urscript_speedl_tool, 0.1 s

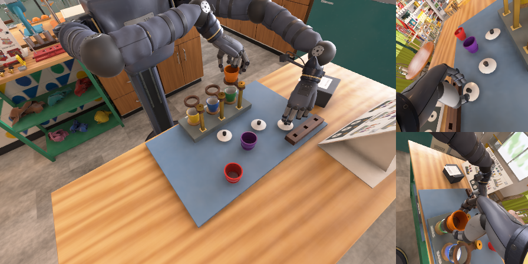R 86 395 611, 0 100 0, 98 0 -21, 52, tips 15 14 124, 24 81 126, 6 81 125, -10 43 56, -22 42 51. L 287 523 466, 0 100 0, 53 0 85, 28, tips 15 -25 124, 24 -68 125, 6 -68 125, -10 -40 66, -21 -39 59. Base. Camera 589, -8 78 62, 99 10 0

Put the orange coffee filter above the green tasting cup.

speedl(in_tool([0.000, 0.000, 0.024, 0.00, 0.00, 0.00]), a=5) # right
rq_move(157) # right
set_thumb([0.000, 0.000, 0.000]) # right
set_index([0.000, 0.000, 0.000]) # right
set_middle([0.000, 0.000, 0.000]) # right
set_ring([0.000, 0.000, 0.000]) # right
set_little([0.000, 0.000, 0.000]) # right
speedl(in_tool([0.000, 0.000, 0.000, 0.00, 0.00, 0.00]), a=5) # left
rq_move(181) # left
set_thumb([0.000, 0.000, 0.000]) # left
set_index([0.000, 0.000, 0.000]) # left
set_middle([0.000, 0.000, 0.000]) # left
set_ring([0.000, 0.000, 0.000]) # left
set_little([0.000, 0.000, 0.000]) # left
set_base([0.000, 0.000, 0.00])
